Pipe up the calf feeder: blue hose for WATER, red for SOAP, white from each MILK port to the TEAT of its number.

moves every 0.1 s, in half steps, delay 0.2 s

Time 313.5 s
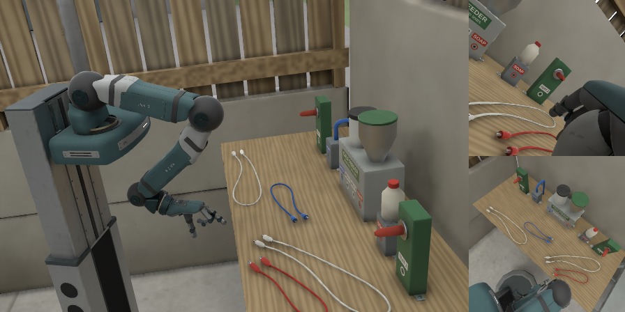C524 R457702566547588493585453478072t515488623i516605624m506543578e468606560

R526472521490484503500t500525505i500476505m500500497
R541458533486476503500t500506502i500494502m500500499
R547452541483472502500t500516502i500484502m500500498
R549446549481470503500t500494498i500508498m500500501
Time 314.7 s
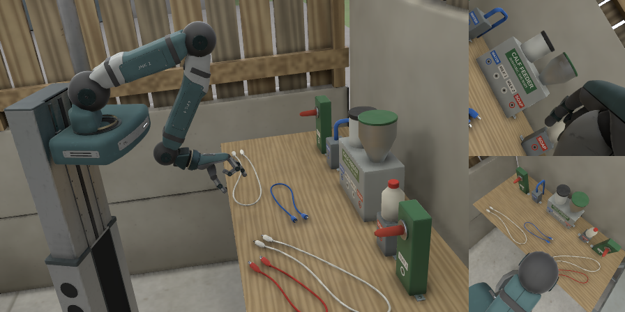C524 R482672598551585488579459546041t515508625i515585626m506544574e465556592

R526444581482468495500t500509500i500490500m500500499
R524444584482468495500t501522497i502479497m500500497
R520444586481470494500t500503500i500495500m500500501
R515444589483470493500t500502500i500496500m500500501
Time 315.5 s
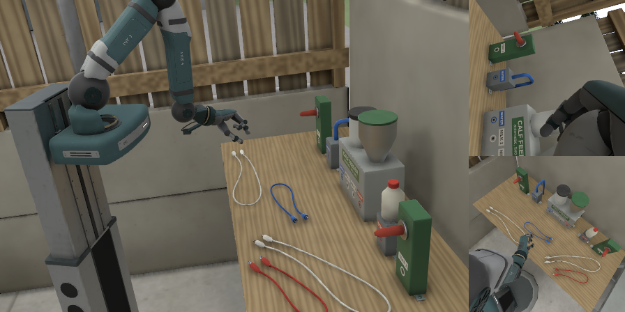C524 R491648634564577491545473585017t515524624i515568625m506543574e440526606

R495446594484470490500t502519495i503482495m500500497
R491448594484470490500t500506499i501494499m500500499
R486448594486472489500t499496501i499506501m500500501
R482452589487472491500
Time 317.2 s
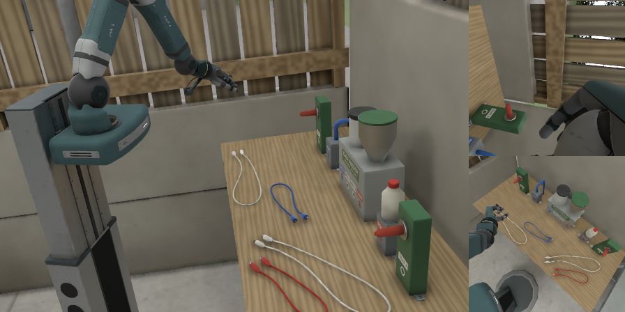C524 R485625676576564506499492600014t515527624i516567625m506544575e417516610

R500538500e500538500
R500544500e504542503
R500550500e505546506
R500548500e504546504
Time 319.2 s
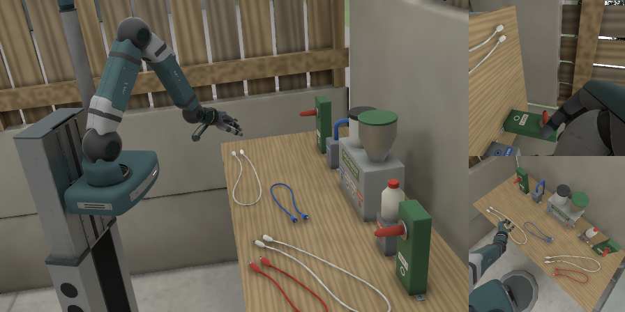C524 R485669676576564506499492600014t515527624i516567625m506544575e418560611

R499542498e500542500
R500542500e501542502
R500538500e500540500
R500536500e499538498
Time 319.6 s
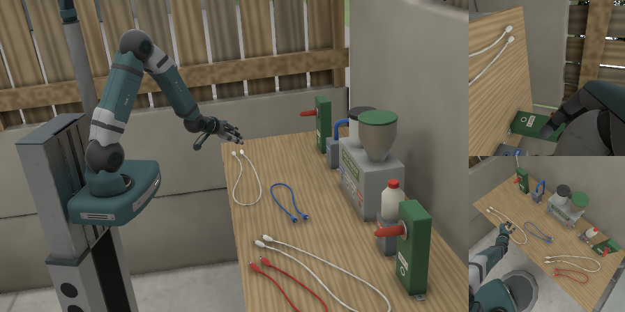C524 R485678676576564506499492600014t515527624i516567625m506544575e418569611

R500540500e500540500
R500540500e500540500
R500538500e499540498
R500540500e500542500
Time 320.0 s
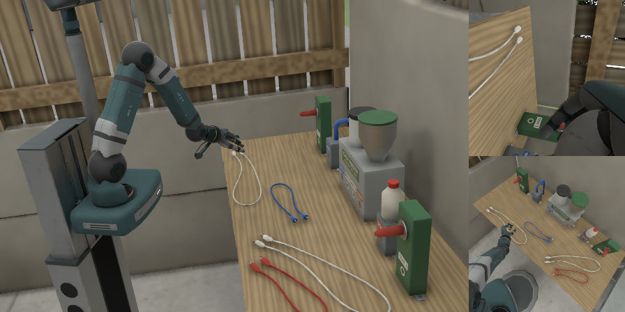C524 R486687676576564506499492600014t515527624i516567625m506544575e418578611

R499542498e501542502
R500540500e500540500
R500536500e496538497
R498528501e492536493
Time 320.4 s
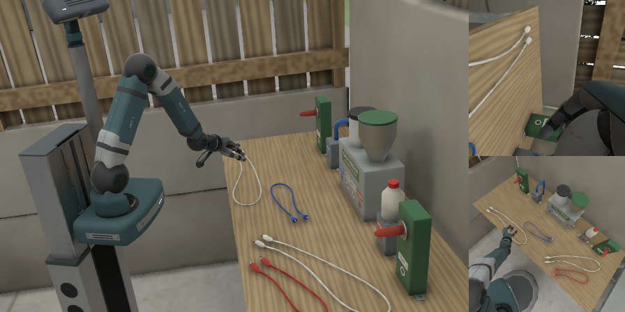C524 R486696676576564506499492600014t515527624i516567625m506544575e418586611

R498520501e495526494
R500512500e499514498
Re501506502
hold
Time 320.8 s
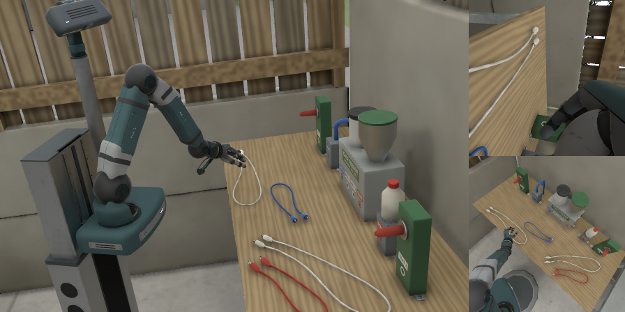C524 R485701676576564506499492600014t515527624i516567625m506544575e417592610

hold
hold
B500500498
B500500494
B500500487
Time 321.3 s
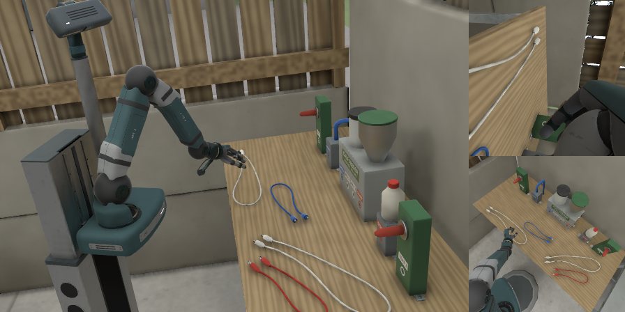C524 R486702676576564506499492600014t515527624i516567625m506544575e417592610

B500500479
B500500471
R501500497 B500500465
B500500459
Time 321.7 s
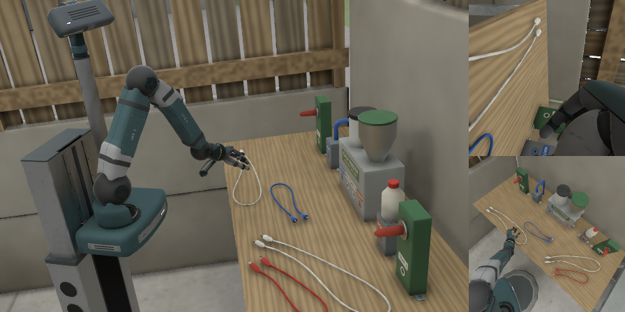C524 R491702669577564502505492600014t515527624i516567625m506544575e419592607

B500500453
B500500447
B500500441
B500500436
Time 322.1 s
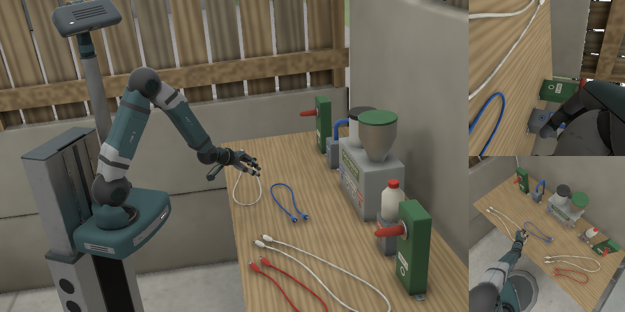C524 R502702651576564491519492598014t515527624i516567625m506544575e422592600

B500500432
R501502497 B500500428
B500500424
B500500422
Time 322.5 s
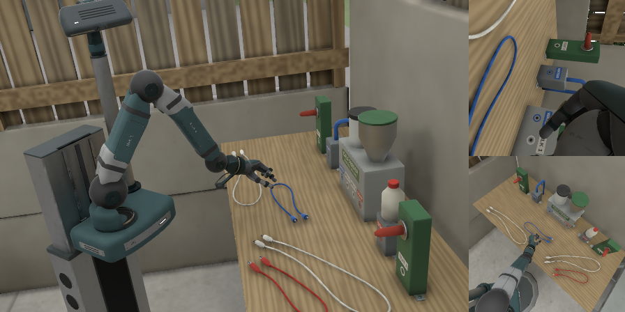C524 R514702623573564476538492592014t515527624i516567625m506544575e425592590

B500500419
B500500417
B500500416
B500500416
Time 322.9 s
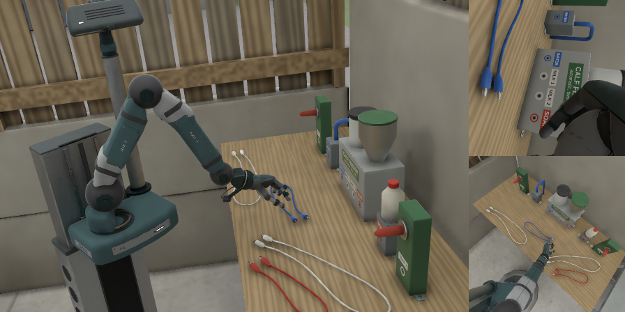C524 R520702588565564459559492580014t515527624i516567625m506544575e426592577

B500500416
B500500416
B500500418
B500500419
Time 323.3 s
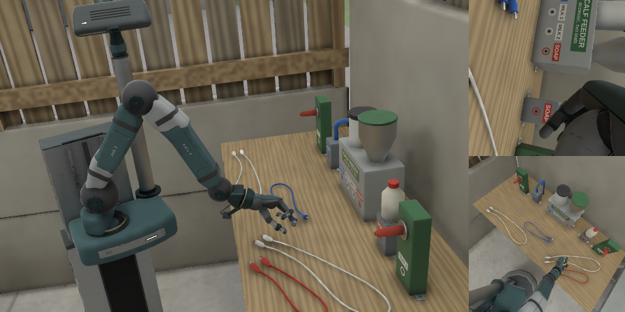C524 R517702551552564444578492562014t515527624i516567625m506544575e423592564

B500500422
B500500425
B500500429
B500500433
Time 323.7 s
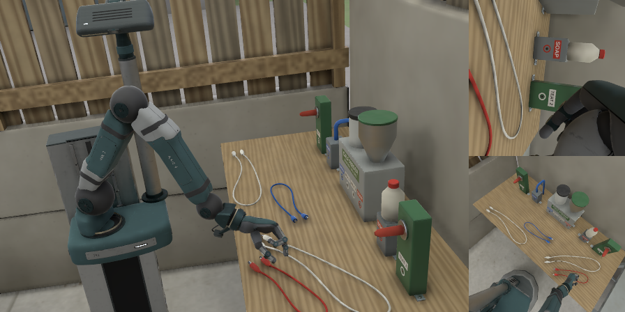C524 R505702517537564433590492542014t515527624i516567625m506544575e417592552

B500500438
R500498500 B500500443
B500500449
B500500454
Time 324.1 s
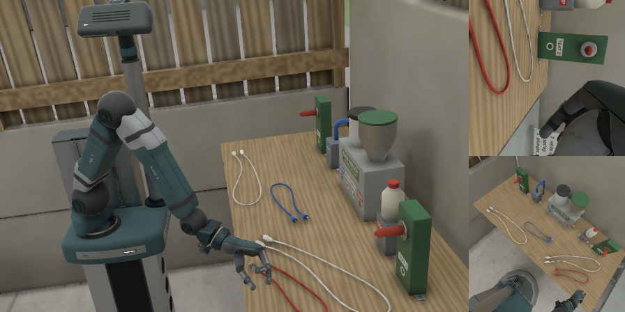C524 R489702491523564427597492523014t515527624i516567625m506544575e411592544

R500500500 B500500460
B500500466
B500500474
R499500503 B500500481
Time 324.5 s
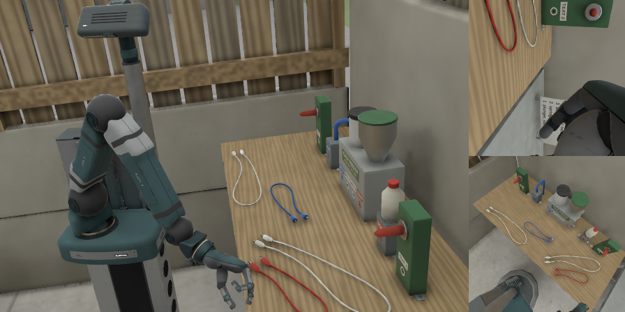C524 R478702478514564425599492511014t515527624i516567625m506544575e406592540

B500500488
R501500502
B497500500
B490500502
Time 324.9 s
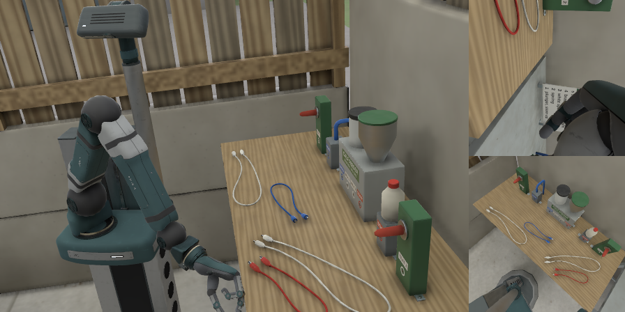C524 R475702475512564424599491508014t515527624i516567625m506544575e404592538

B482500503
B474500504
B467500506
B460500507
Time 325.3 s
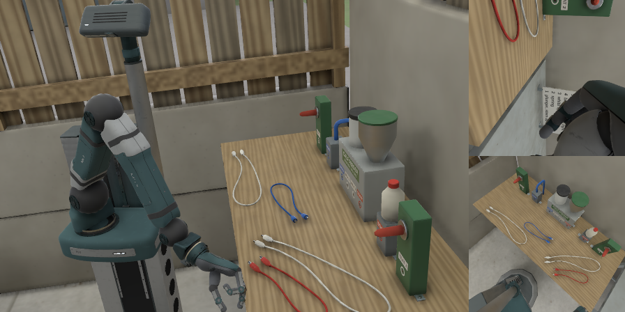C524 R478702485513564424599491509014t515527624i516567625m506544575e406592546

B454500507
B447500508
B442499509
B438499510
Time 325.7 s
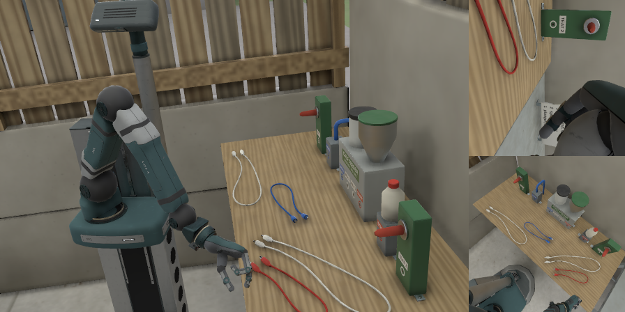C524 R482702504514564425599491511014t515527624i516567625m506544575e410592566

B435499509
B432499509
B430499510
B429499510
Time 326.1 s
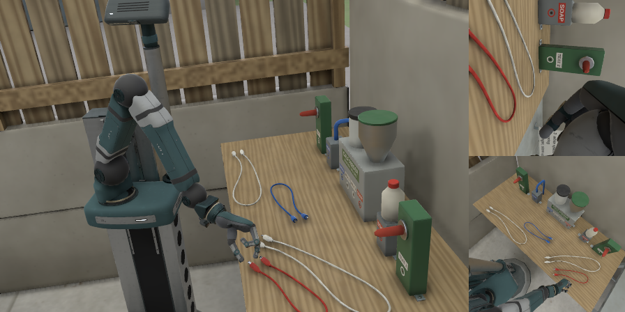C524 R489702536516564425599492514014t515527624i516567625m506544575e415592594

B429499510
B429499510
B430499510
B433499509
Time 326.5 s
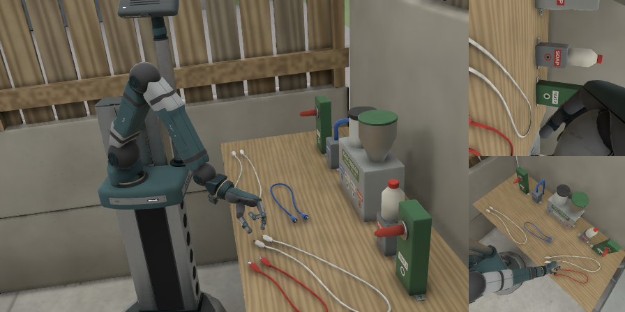C524 R496702570519564426598492517014t515527624i516567625m506544575e419592627

B436500509
B440500508
B445500509
B451499509
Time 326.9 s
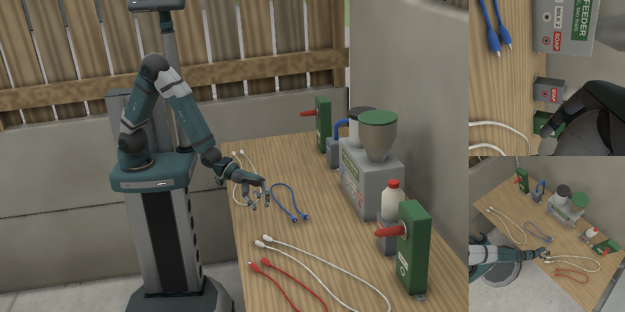C524 R500702601521564426598492520014t515527624i516567625m506544575e422592656

B456500507
B463500504
B470500504
B477500505
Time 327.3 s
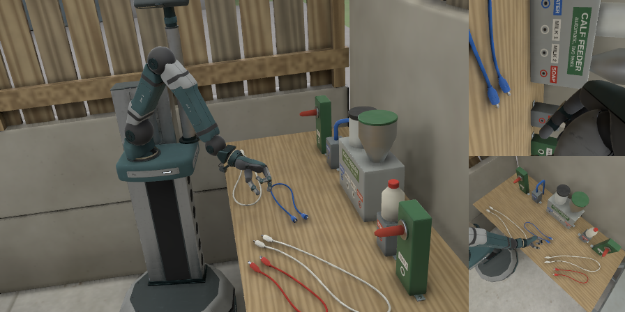C524 R503702625522564427597492522014t515527624i516567625m506544575e424592676

B485500503
B493500501
hold
hold
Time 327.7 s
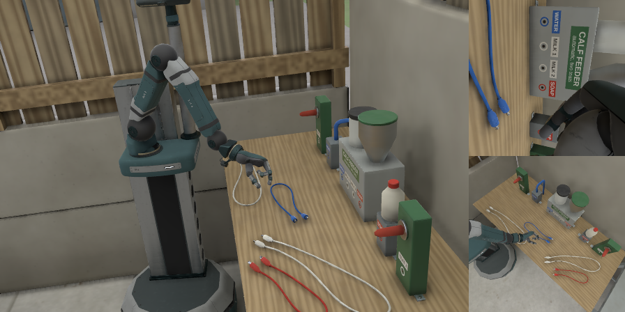C524 R504702631523564427597492523014t515527624i516567625m506544575e425592683

hold
hold
R522498509504498496500
R546498520508498494500
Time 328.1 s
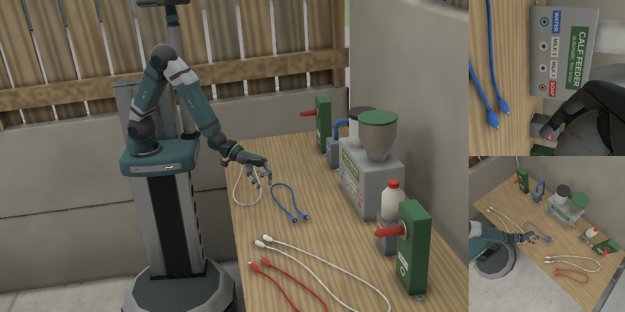C524 R504702631523564427597492523014t515527624i516567625m506544575e425592683

R562496530512496492500
R566496539513496489500
R564496540513496489500
R561496539513496491500
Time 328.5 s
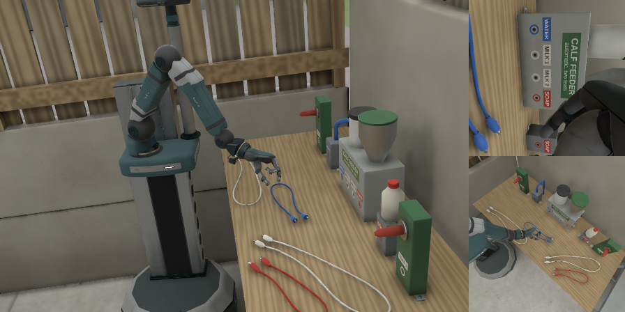C524 R516701637528568432596484524014t515527624i516567625m506544575e429594684

R553496536512496492500
R545498532510498493500
R526498521506498495500
R509498509
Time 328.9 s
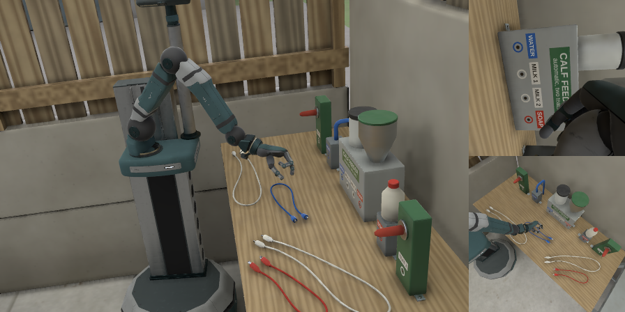C524 R528701645534572440594476524014t515527624i516567625m506544575e434597686

hold
hold
R504512485492498506500
R507526465484496512500
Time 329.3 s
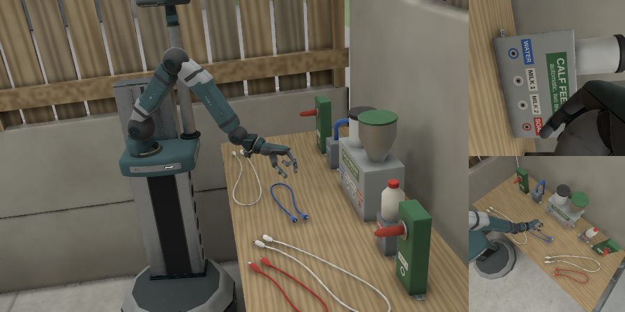C524 R529701645535572440594475524014t515527624i516567625m506544575e434597686

R508536454478494515500
R508538449478492518500
R507538450479494517500
R505542455482494513500
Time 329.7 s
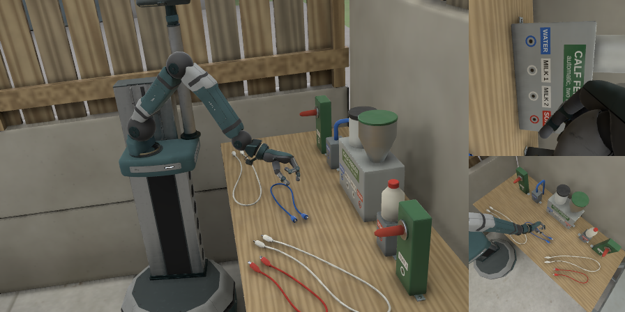C524 R531708636530566432594490531014t515527624i516567625m506544575e439602682

R503544470487496511500
R501542484494498505500
R499526494
hold
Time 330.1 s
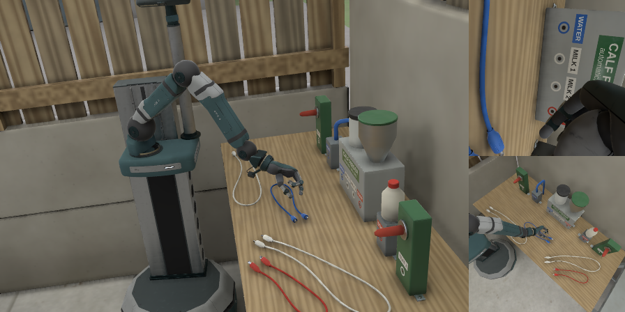C524 R531717629527562426594500535014t515527624i516567625m506544575e445609677

hold
hold
R508514489
R515530477500502500500
R519540471
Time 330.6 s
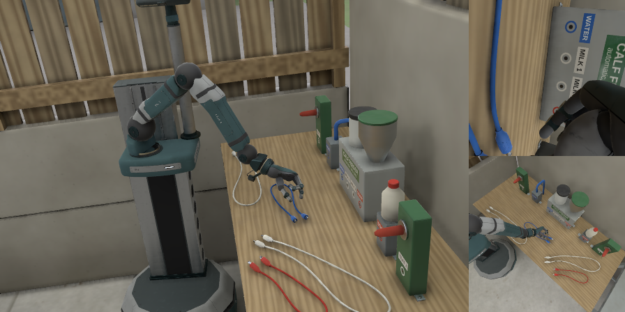C524 R532718629527562426594500535014t515527624i516567625m506544575e446611677

R517540471500502500500
R513538480500502500500
R506536490
R503530496
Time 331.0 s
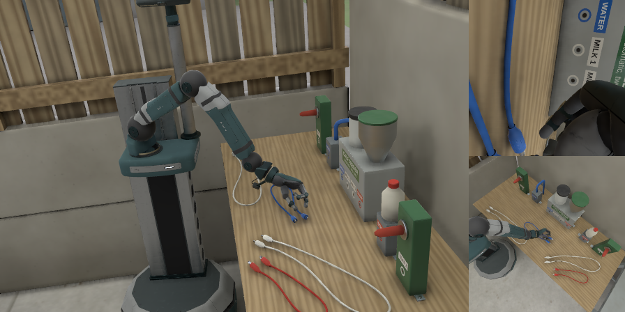C524 R535726622526562426594500533014t515527624i516567625m506544575e451620673

R502524499
hold
R498504501
Rt500505500i499497500
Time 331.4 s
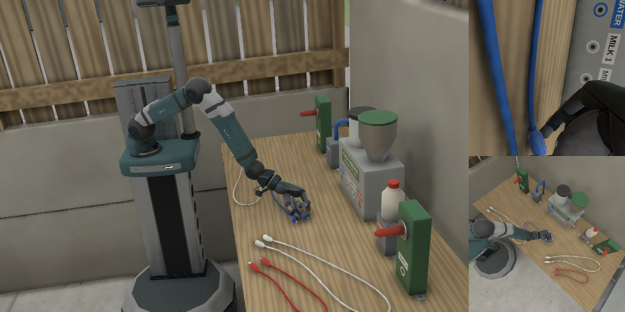C524 R536733622525562426595500533014t515527624i516567625m506544575e453624671

hold
Rt500505500i500497500
Rt500504500i500496500
Rt500504500i500496500
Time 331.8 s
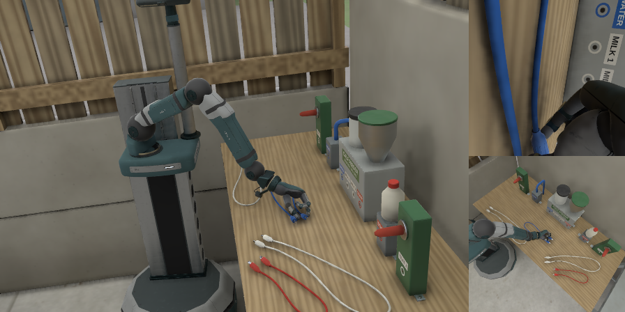C524 R536733622525562426595500533008t515531624i515565625m506543575e453624671

Rt500504500i500496500
Rt500499500i500499500
Rt501509497i502490497m500500498
Rt502520492i503480492m500500497
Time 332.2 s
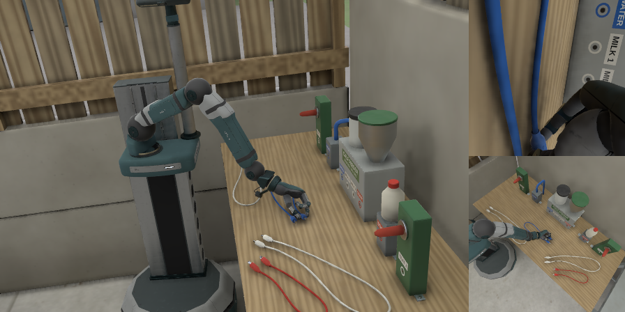C524 R536733622525562426595500533005t515533625i515563626m506543575e453624671

Rt503528488i505474488m500500497
Rt503526489m500500497
Rt503526489i505475489m500500497
Rm500500497
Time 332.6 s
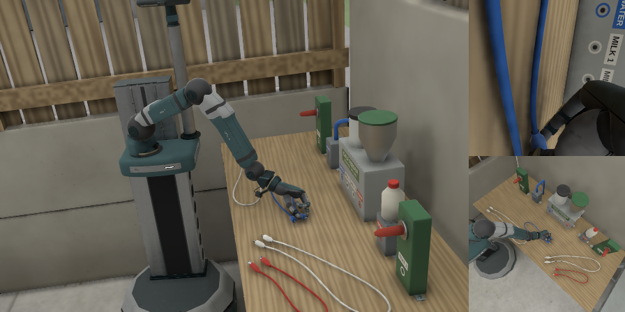C524 R536733622525562426595500533002t515535624i516560625m507544572e453624671

Rm500500497
hold
R500496500m500500497
R500482500
R500468500m500500497
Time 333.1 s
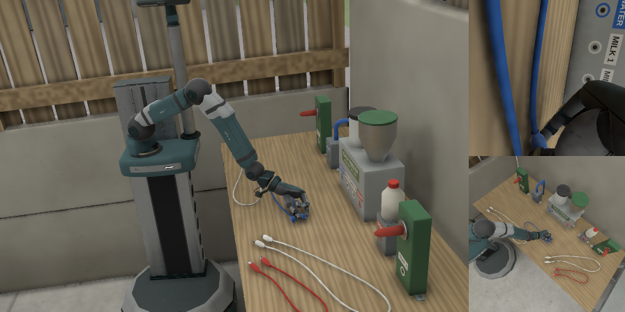C524 R536732622525562426595500533002t515535624i516560625m507544567e453623671

R500452500
R500444500m500501497
R500444500
R500450500
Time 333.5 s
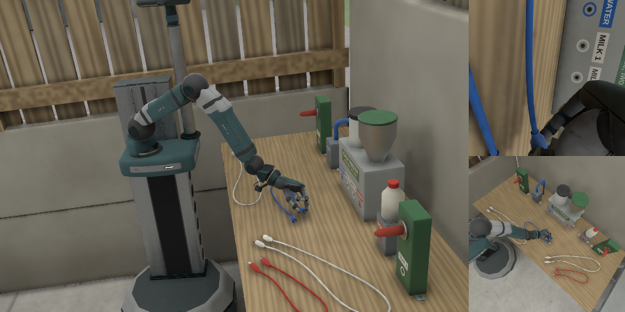C524 R536722622526562425595500533002t515535624i516560625m507544564e449617673

R500468500
hold
hold
hold
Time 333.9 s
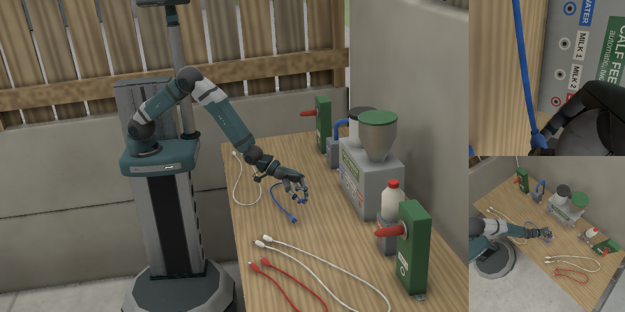C524 R536716622526562426594500533002t515535624i516560625m507545563e446613675

R510500524497492504500
R521500552494484510500
R529500573492478515500
R532500582492476515500
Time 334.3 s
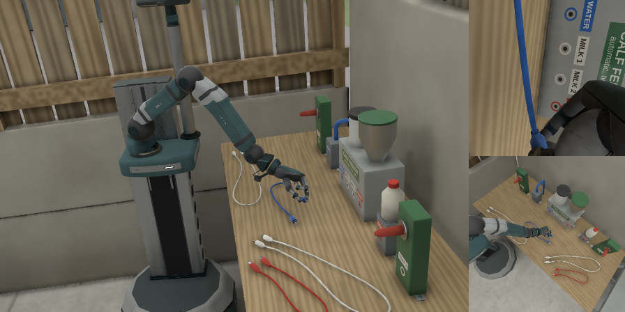C524 R538716627528561426592504538002t515535624i516560625m507545563e447612677

R532500591490472516500
R530500597488470517500
R528500598488470517500
R524500598490472516500
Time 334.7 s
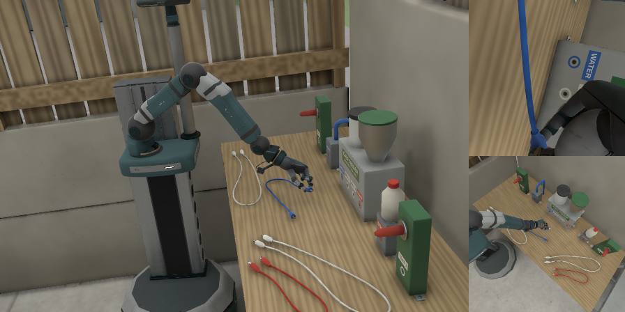C524 R545717646535559427581519555002t515535624i516560625m507545563e449611685

R519500598490472516500
R517500598489470514500
R516500599489470514500
R511500599489470514500
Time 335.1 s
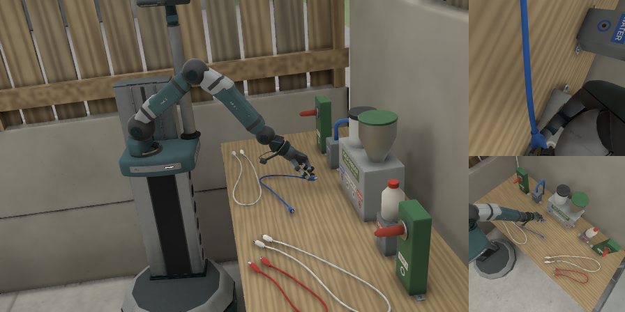C524 R550717669545557431562535570002t515535624i516560625m507545563e451610693

R507500597488470512500
R505500596488468512500
R501498598487468513500
R499498597488468512500
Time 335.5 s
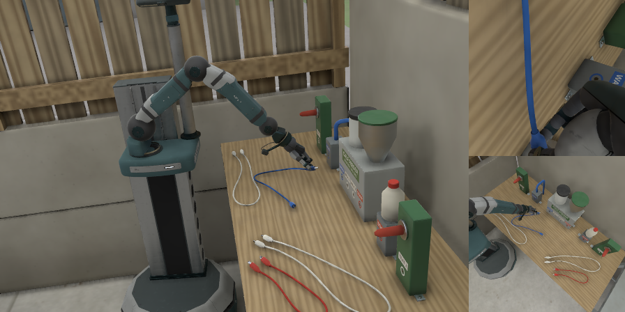C524 R552717687553556437544546577002t515535624i516560625m507545563e451610702

R496500596488470512500
R493500595487470511500
R491502591489470510500
R494504588489472510500
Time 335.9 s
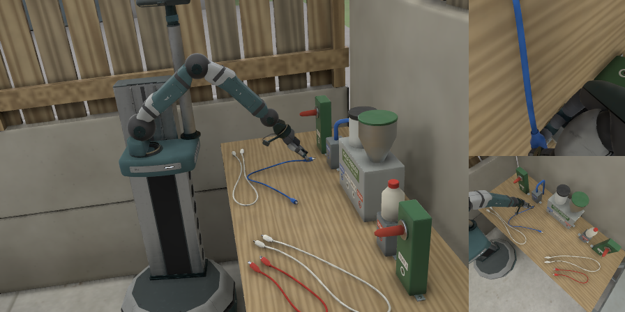C524 R552717711564555446518557580002t515535624i516560625m507545563e451609710

R509510573491476509500
R527518556494482505500
R536524533
R537524515
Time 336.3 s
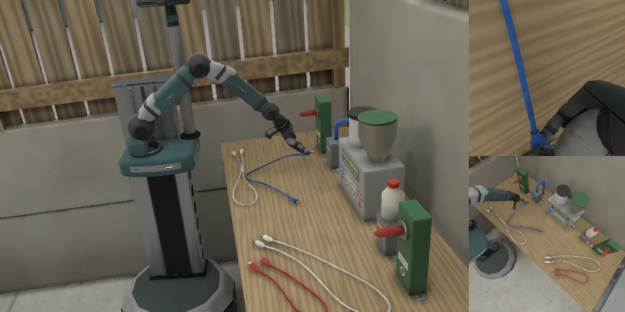C524 R554719724568556453503563578002t515535624i516560625m507545563e453613716

R522514505500500500500
R507504501
R501498502
hold
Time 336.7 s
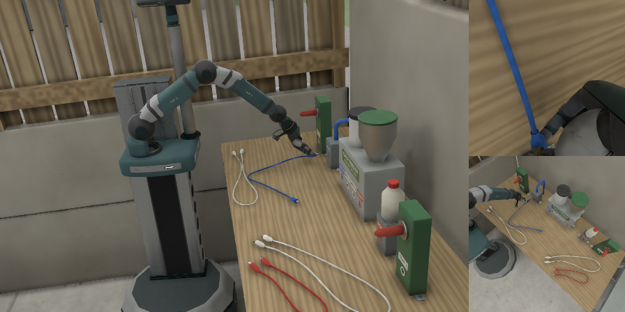C524 R559722726568556453502563578002t515535624i516560625m507545563e457619717

R503498496t505529487i506473487
R510498479496498502500t505531485i506471485
R518496464493496504500i506470485
R526498472
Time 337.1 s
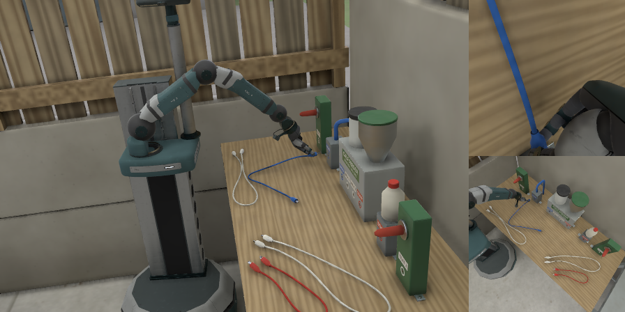C524 R561722723568556453500564576002t515536624i516560625m507545563e457619717

R527500487
R518498496498500501500
hold
hold
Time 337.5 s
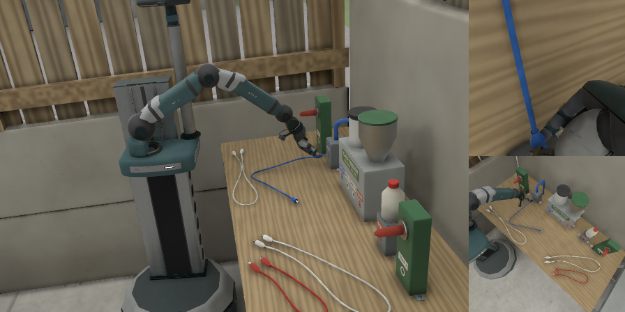C524 R565722720568556452499566575002t515536624i516560625m507545563e460623715

hold
hold
R504500500498498505500
R509498500495494509500
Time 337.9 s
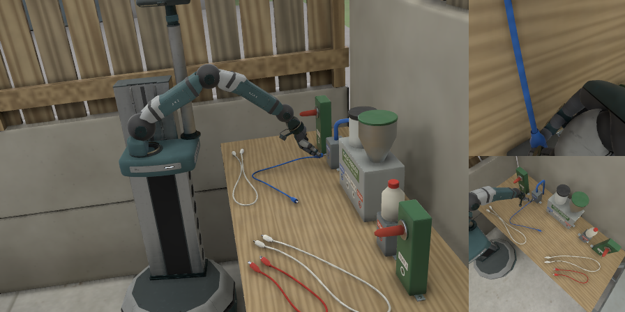C524 R565722720568555452499566575002t515536624i516560625m507545563e460623715

R509498500496496506500
R509500500
R509500500
R507500501
